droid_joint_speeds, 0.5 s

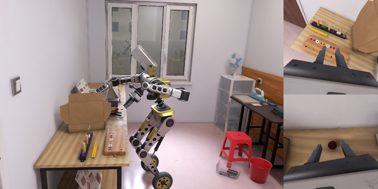R joints 81 27 -108 55 -125 30 56, 716 -234 52, 73 1 -68, 2 -100 0, 60. L joints 85 107 -68 129 -96 60 25, 394 413 282, 70 -2 -71, -3 -100 -1, 31. Torso joints 320. Base. Camera 790 1947 800, -31 -91 -26, -95 31 3

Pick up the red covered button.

[-0.13, -0.16, 0.01, -0.35, 0.17, -0.14, -0.21, 0.45, 0.00, 0.00, 0.00, 0.00, 0.00, 0.00, 0.00, 0.72, 0.000, 0.000, 0.000, 0.000]
